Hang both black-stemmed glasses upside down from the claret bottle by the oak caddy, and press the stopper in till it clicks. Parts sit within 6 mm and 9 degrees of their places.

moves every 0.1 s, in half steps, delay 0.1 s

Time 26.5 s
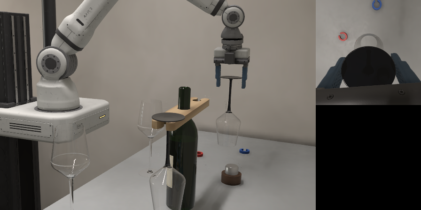C511 R563546550506599513593499464075e476448553

R443496410499502502500
R443496410499504502500
R443498410
R443498410500502500500
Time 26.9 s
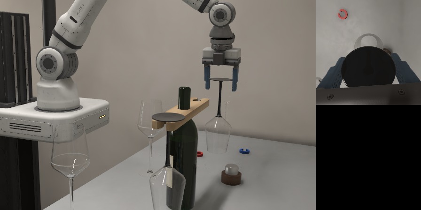C511 R551546530506599513592500462075e468444546

R442500412500502500500
R446498416500504500500
R450498424
R462498443
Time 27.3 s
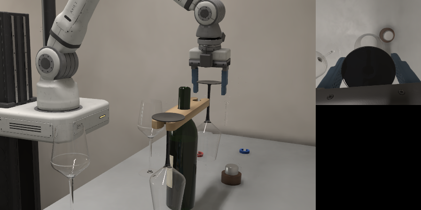C511 R541546513506599513592500460075e464443540

R475500462
R487500481
hold
hold
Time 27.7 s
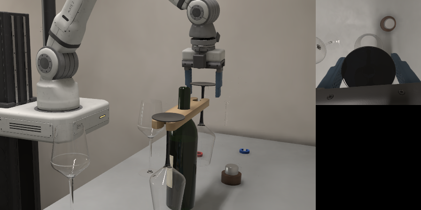C511 R537546506506599513591500460075e461442537

hold
hold
R494502489500502500500
R487508475
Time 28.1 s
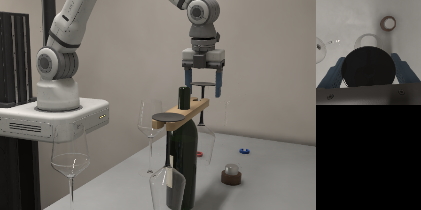C511 R536546505506599513591500459075e461442537

R482514463
R479518457
R480520462
R484520470
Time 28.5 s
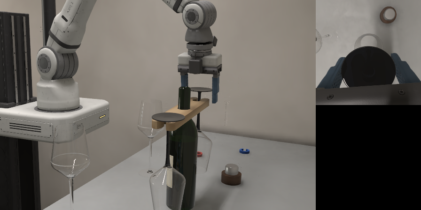C511 R533550497506599513591500459075e462444532

R490524484
R497526495
R500524500
R500516500
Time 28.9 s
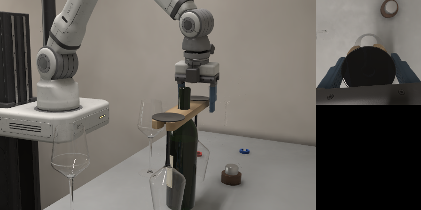C511 R531555494506599513591500459075e463445530

R498508499
hold
hold
R500502500500500500519
hold
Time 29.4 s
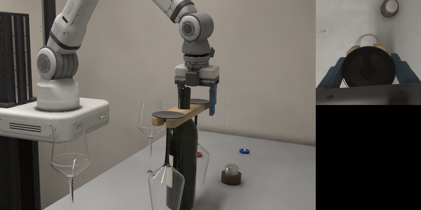C511 R531556494506599513591500459075e464446530

R500500500
hold
R500496500
R500480500
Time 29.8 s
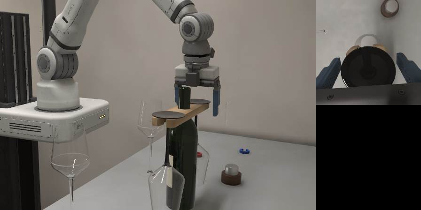C511 R531557494506599513591500459094e464446530

R502462501
R506446508
R517442517
R537454530499500502500
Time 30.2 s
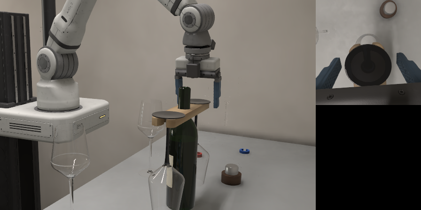C511 R532549495506599513591500459094e461444532

R554474542496500502479
R568508547495498503500
R572538542495498503500
R570566532495498503500
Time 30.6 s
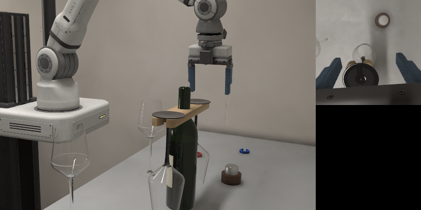C511 R544545505504599509592500460083e469447536

R561582524493498502500
R554592518493498502500
R546598511492498503500
R537604506492498503500
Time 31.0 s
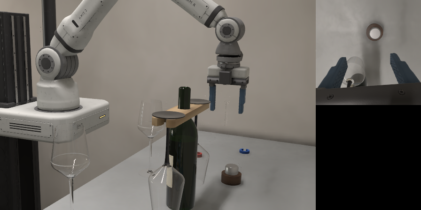C511 R556561510502600505592500461073e480455536

R529604504493498502500
R516600503
R505592504497500500500
R499570504
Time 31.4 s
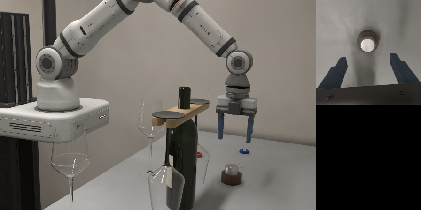C511 R562583511500600500593500462073e492468535

R497546503
R497522500
R498506499500502500500
hold
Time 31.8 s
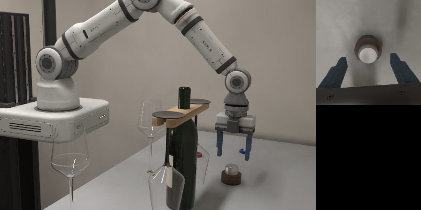C511 R562595512500600500592500462073e496474534

hold
hold
hold
R497514500501500498487
R497528500501498498500
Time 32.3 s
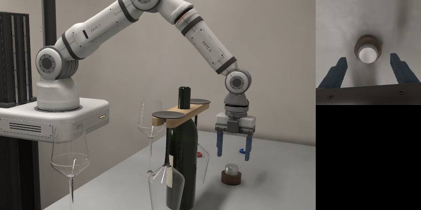C511 R562595511500600500592500461072e496474534

R498542499
R500544500
R497538500
R500526500
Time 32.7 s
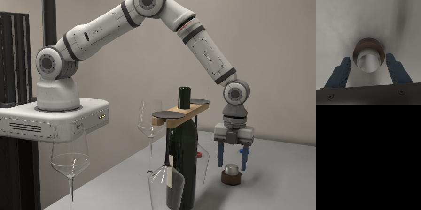C511 R561604511500600500592500462060e499478533

R500514500
hold
hold
R500498500500500500469
hold
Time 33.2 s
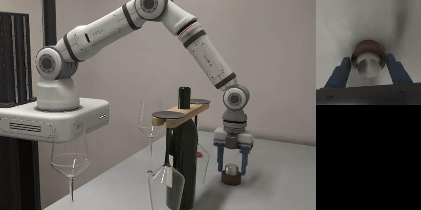C511 R562606511500600500592500462059e500481532

hold
hold
hold
hold
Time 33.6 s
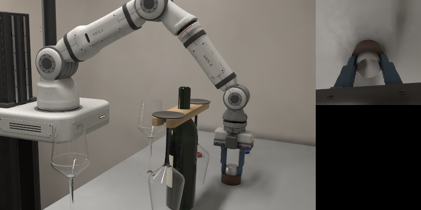C511 R562606511500600500592500462039e500481532

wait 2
R499482502
R498462499
R498434496
R498414490499498502500
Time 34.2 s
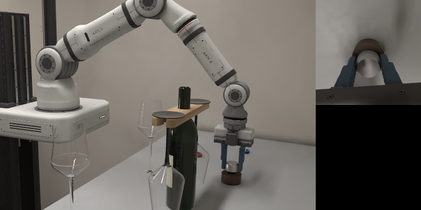C511 R561601511500600500592500462039e497476533

R499402483499496502500
R497398476499496502500
R492398469
R485400466499498502500
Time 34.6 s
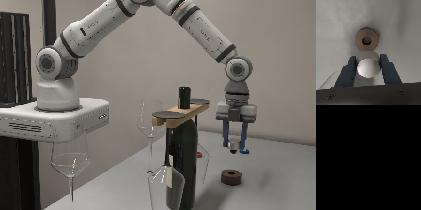C511 R561582508500600499593500464039e491468534

R479402466
R476404466499500502500
R471404464499502502500
R468406464500502500500
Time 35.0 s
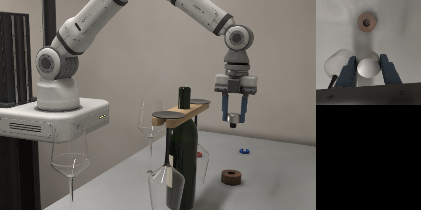C511 R558561500499600498593500465039e482458533

R462408464500502500500
R457410465500502500500
R452414463500502500500
R448418462501502498500
